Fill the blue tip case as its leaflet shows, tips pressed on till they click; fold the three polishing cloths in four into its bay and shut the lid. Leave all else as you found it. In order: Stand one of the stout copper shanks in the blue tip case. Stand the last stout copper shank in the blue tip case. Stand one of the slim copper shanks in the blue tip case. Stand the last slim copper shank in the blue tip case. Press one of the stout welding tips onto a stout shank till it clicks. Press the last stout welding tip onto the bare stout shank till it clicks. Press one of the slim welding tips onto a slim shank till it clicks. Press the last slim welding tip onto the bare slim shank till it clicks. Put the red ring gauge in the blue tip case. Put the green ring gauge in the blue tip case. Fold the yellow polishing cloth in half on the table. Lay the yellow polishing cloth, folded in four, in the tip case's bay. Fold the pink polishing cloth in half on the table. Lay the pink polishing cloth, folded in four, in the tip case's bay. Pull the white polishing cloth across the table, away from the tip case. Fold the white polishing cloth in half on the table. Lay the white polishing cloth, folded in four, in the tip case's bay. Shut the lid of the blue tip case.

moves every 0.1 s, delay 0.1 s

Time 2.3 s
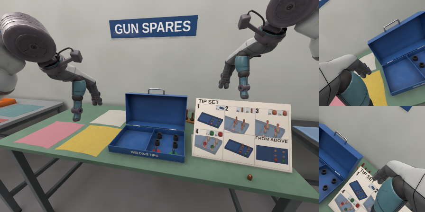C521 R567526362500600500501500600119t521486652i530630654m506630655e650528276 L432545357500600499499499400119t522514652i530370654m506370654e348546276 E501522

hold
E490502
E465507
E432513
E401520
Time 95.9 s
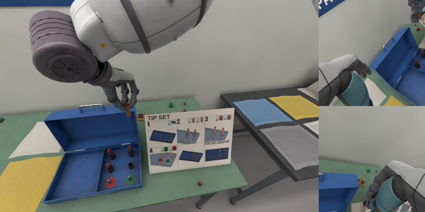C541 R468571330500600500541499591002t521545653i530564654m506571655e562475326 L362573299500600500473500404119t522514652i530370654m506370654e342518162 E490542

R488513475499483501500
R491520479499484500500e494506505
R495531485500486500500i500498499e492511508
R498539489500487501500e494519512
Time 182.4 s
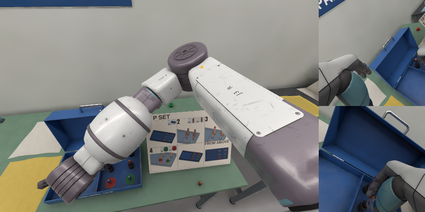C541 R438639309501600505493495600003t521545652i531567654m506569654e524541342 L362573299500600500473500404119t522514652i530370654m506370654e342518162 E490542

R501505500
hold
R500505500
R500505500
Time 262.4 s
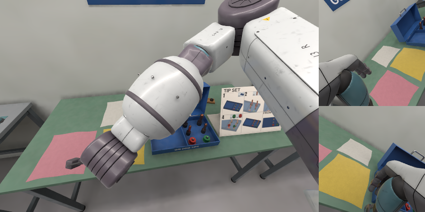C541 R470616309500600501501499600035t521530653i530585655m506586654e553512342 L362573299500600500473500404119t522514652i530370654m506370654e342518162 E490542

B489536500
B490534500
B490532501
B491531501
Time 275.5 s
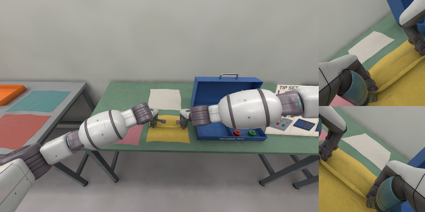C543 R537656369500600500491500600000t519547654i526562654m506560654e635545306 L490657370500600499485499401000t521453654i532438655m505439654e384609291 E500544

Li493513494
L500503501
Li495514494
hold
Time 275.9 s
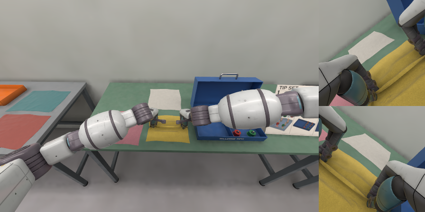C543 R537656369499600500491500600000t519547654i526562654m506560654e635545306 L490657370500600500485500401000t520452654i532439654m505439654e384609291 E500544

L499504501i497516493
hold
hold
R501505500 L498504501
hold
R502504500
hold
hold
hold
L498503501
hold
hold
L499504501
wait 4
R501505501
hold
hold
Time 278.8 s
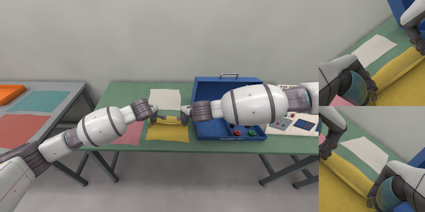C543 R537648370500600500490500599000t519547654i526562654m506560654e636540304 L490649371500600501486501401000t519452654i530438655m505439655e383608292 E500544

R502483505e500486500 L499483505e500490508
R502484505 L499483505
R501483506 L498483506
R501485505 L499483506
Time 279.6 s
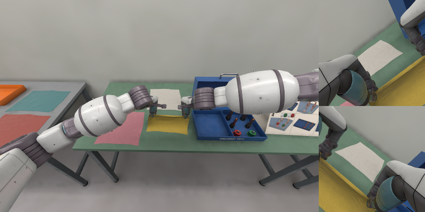C543 R537634374500600500490500599000t519547654i526562654m506560654e636531303 L490634375500600500486500401000t519452654i530438655m505439655e384601298 E500544

R501484508 L498484508
R501485508 L498485508e501490508
R502485508 L499484509
R502486507e498488500 L499486508
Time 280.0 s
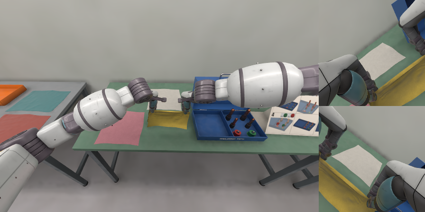C543 R537628377500600500490500599000t519547654i526562654m506560654e636528303 L490628378500600501486501401000t519452654i530438655m505439655e385599300 E500544

R502489507e497491501 L499488507
R501491505 L498491505
R501495503 L499495503
L499498501
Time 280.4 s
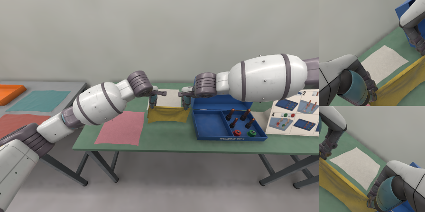C543 R537622380500600500490500599000t519547654i526562654m506560654e636525303 L490623381500600500486501401000t519452654i530438655m505439655e386596303 E500544

R502500501 L499499501
hold
hold
hold
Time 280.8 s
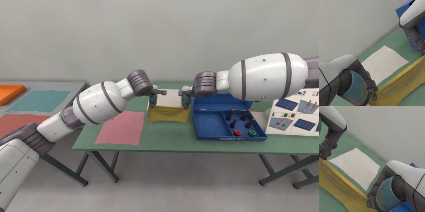C543 R537622380500600500490500599000t519547654i526562654m506560654e636524303 L490623381500600501486501401000t519452654i530438655m505439655e386596303 E500544

hold
hold
hold
hold
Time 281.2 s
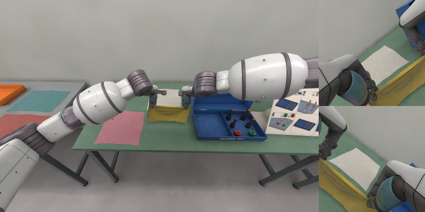C543 R537622380500600500490500599000t519547654i526562654m506560654e636524303 L490623381500600501486501401000t519452654i530438655m505439655e386596303 E500544

hold
R501501498 L499501498
R501502496 L499502497
R501504493 L499504493
R501506490499501500500 L499505490
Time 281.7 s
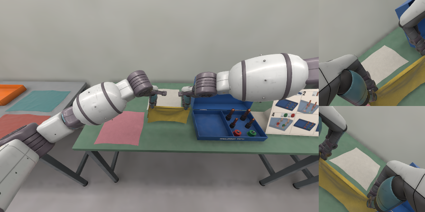C543 R537623379500600500490500599000t519547654i526562654m506560654e636525303 L490623381500600501486501401000t519452654i530438655m505439655e386596303 E500544

R501507487 L499507488
R501507485 L500508487499500501500
R501507485 L500508485
R501508485 L500507485
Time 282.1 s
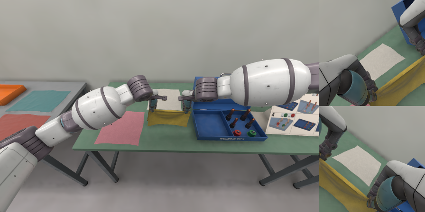C543 R537625374500600500491500600000t519547654i526562654m506560654e637527302 L490626375500600500486500401000t519452654i530438655m505439655e385598301 E500544

R500508485 L499508485e493502493
R500507484 L499508485
R500507484 L499507485
R501508485e503503497 L500507484
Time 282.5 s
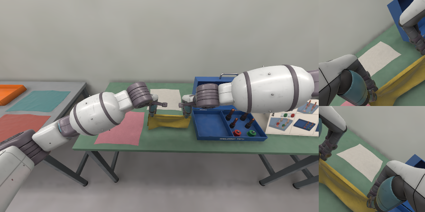C543 R537629367500600500491500600000t519547654i526562654m506560654e639529300 L490629369499600500486500401000t519452654i530438655m505439655e383599298 E500544

R501507485e501502498 L500507485
R500506485e502501498 L499507485
R500508485e502505498 L499508485
R500508486 L499508485
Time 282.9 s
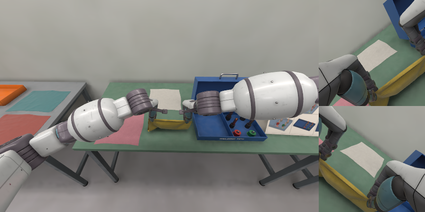C543 R537632361500600500491500600000t519547654i526562654m506560654e640530299 L490632362499600500486500401000t519452654i530438655m505439655e381601295 E500544

R500508486 L500508486
R500509485 L500510486
R501510486 L500509487
R501510487 L499510487
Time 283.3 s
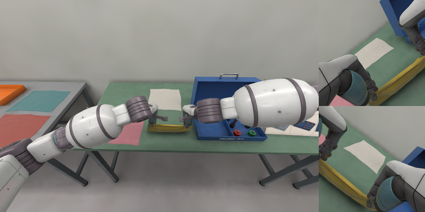C543 R537635355500600500491500600000t519547654i526562654m506560654e642533298 L490636356499600500486500401000t519452654i530438655m505439655e380604292 E500544

R500511487 L499511487
R500511487 L500511487
R500511487 L500511488
R500511487 L499511488e495502493
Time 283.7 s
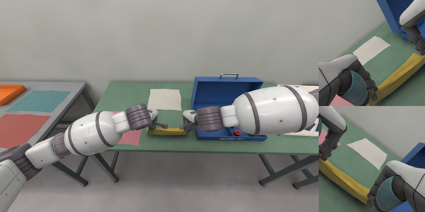C543 R537640349500600500491500600000t519547654i526562654m506560654e643537297 L490641351499600500486500401000t519452654i530438655m505439655e379607289 E500544

R500512488 L499511488e494502493
R500511489 L500512488
R501513488 L500513488
R501512489e502513497 L499512489
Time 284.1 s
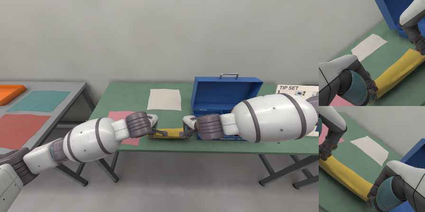C543 R537645344500600500491500600000t519547654i526562654m506560654e643540297 L490645346499600500486500401000t519452654i530438655m505439655e377608286 E500544

R500513490e503520495 L499513490
R500514490e503519495 L500514490
R501513491 L500512491
R501511492 L500510493
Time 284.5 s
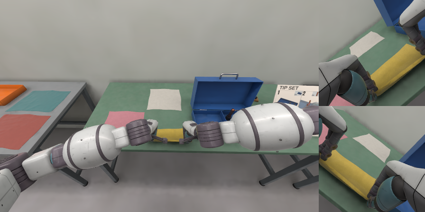C543 R537650340500600499491501600000t519547654i526562654m506560654e644547295 L490651341499600500486499401000t519452654i530438655m505439655e376611282 E500544

R501507495 L499508495
R501505497 L499505496
hold
L500501500
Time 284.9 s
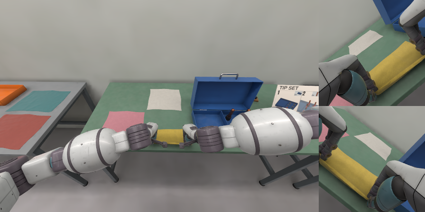C543 R537653338500600499491501600000t519547654i526562654m506560654e644550294 L490654339499600500486500401000t519452654i530438655m505439655e376612280 E500544

hold
hold
R500500500i503483493 L499499500i498516493m501508496
R500500499t504515494i503494497m500503499 L499499499t503486495i499504498m501498499
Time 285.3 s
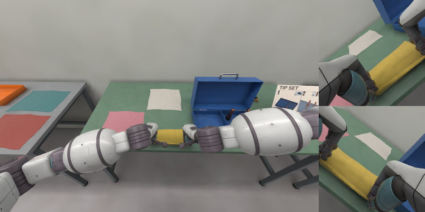C543 R537653338500600499491501600000t519547654i526562654m506560654e644550294 L490654339499600500486499401000t519452654i530438655m505439655e376612280 E500544

Rt502491499i502516501m499521501 Lt503510499i501483501m500483500
R501499499t500475500i499530501m499537503 L500500498t503527500i503471500m501470500
R501499499t500470500i499528500m500529501 Lt502531501i501470499m500475500
R500499498t500480500i500520499m501517499 L500499498t500521500m500484500
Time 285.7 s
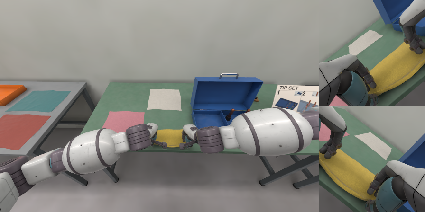C543 R538653337500600499491501600031t522533654i530582656m505587656e645550294 L490654338499600500486499401030t521467653i530417655m506417655e376612280 E500544

Lt500507500m500492500
R499500498t500499500 L500500498i500498500
R500500498
R500500498 L500500498
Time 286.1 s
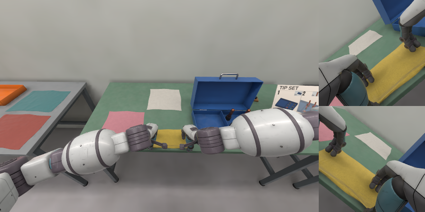C543 R537653336500600499491501600055t521520653i530595654m506596655e645550294 L490654338499600500486499401055t521480653i530404654m506405655e376613279 E500544

hold
R500500498 L500499499
L500500499
R500499498 L500500498
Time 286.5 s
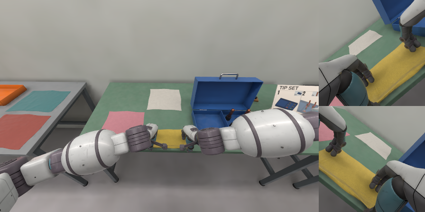C543 R538653336500600499491501600055t521520653i530595654m506596655e645550294 L490653337499600500486500401055t521480654i530404654m506405655e376613279 E500544

L500500498
R500499499 L500499498
R500497499 L500497499
R500493499 L500494500
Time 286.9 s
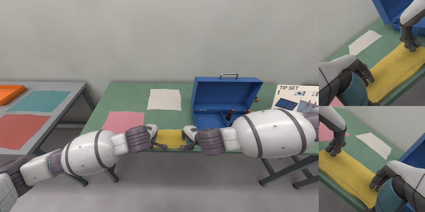C543 R538652335500600499491501600055t521520653i530595654m506596655e645550294 L490653336499600500486500401055t521480654i530404654m506405655e375613279 E500544

R500485501 L500487500500501500500e497493506
R502479502 L499482500500502500500
R505474503 L497477502500503500500
R508472504500499500500e509480489 L495476503500504500500
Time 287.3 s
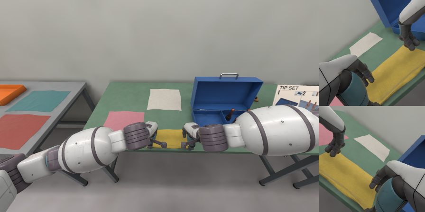C543 R538645335500600500491500600055t521520653i530595654m506596655e647547292 L490647336499600500484500401055t521480654i530404654m506405655e375610281 E500544

R512472506500498500500 L492475505500507500500
R514473508 L490476507500509500500
R516473509500499500500 L488477508500510499500
R517474510500498500500 L487477508500511499500
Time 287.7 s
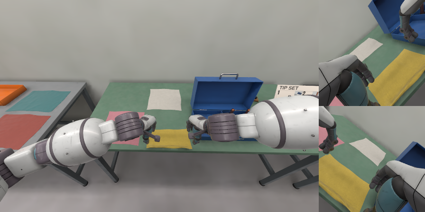C543 R543634338500600500489500599055t521520653i530595654m506596655e652539286 L486637339499600500473500404055t521480654i530404654m506405655e370604282 E500544

R516477509 L487480508500510500500
R513480508500499500500 L489482507500509500500e484479499
R509486506500499499500 L493488505500507499500e488484499
R506491504e503493494 L495493504500504499500e493490499
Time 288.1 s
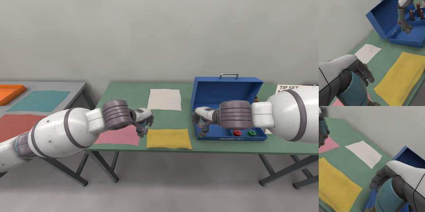C543 R550624342500600500487500599055t521520653i530595654m506596655e657534277 L481628342500600501460501409055t521480654i530404654m506404655e363595281 E500544

Re501495497 L497497502e497496499
Le500498499
R500500500
hold
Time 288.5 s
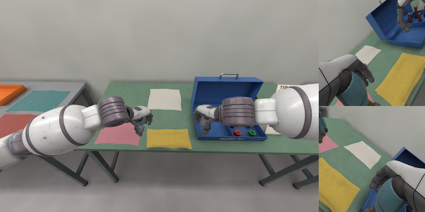C543 R551623343501600500486500599055t521520653i530595654m506596655e658533276 L480627342501600500458501409055t521480654i530404654m506404655e361592281 E500544

L500501500t500501500i500499500m500499500
R503499500 L502501500500502500500t500502500i500498500m500497500
R508498499500499500500 L504501501500504500500
R515496498 L507501502500508501500
